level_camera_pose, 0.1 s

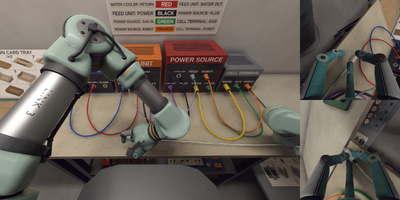R 592 493 236, 72 69 -4, -69 72 3, 11, tips 0 -10 144, 15 5 146, -13 5 147. L -81 465 227, -63 77 12, -75 -64 14, 31, tips 0 23 146, 20 -12 146, -20 -12 147. Base. Head 0 45. Camera 529, 0 71 71, 100 0 0
R648623309572569496431572503011t500500500i500500500m500500500 L480616307437577512425436514031t500500500i500500500m500500500 B500500500 E500500

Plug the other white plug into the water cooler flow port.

R648623309572569496431572503000t500505497i486494493m514494493 L478618311436576510424436512020t500498499i496503498m505502498
